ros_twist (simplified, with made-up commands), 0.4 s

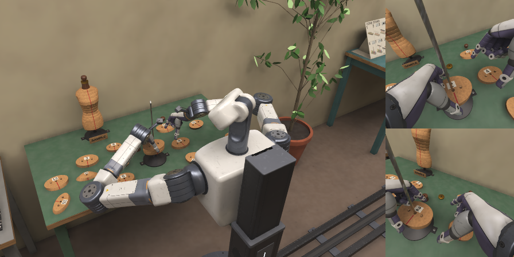R 554 8 909, 2 42 -91, 100 3 3, 62, tips 15 -6 125, 15 99 126, 6 43 74, -10 40 66, -22 39 59. L 544 115 879, 1 -42 -91, -100 0 -1, 63, tips 15 7 124, 15 -98 126, 6 -43 74, -10 -40 65, -22 -40 58. Base. Camera -626 592 1889, 69 -42 -59, -51 -86 1

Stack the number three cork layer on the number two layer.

right_twist: {linear: {x: 0.000, y: 0.000, z: 0.000}, angular: {x: 0.00, y: 0.00, z: 0.00}}
right_gripper: {position: 0.062}
right_thumb: {thumb_x: 0.000, thumb_y: 0.000, thumb_z: 0.000}
right_index: {index_x: 0.000, index_y: 0.000, index_z: 0.000}
right_middle: {middle_x: 0.000, middle_y: 0.000, middle_z: 0.000}
right_ring: {ring_x: 0.000, ring_y: 0.000, ring_z: 0.000}
right_little: {little_x: 0.000, little_y: 0.000, little_z: 0.000}
left_twist: {linear: {x: 0.012, y: 0.149, z: 0.069}, angular: {x: 0.00, y: 0.00, z: -0.02}}
left_gripper: {position: 0.064}
left_thumb: {thumb_x: 0.000, thumb_y: 0.000, thumb_z: 0.000}
left_index: {index_x: 0.000, index_y: 0.000, index_z: 0.000}
left_middle: {middle_x: 0.000, middle_y: 0.000, middle_z: 0.000}
left_ring: {ring_x: 0.000, ring_y: 0.000, ring_z: 0.000}
left_little: {little_x: 0.002, little_y: 0.004, little_z: 0.006}
cmd_vel: {linear: {x: 0.000, y: 0.000}, angular: {z: 0.000}}
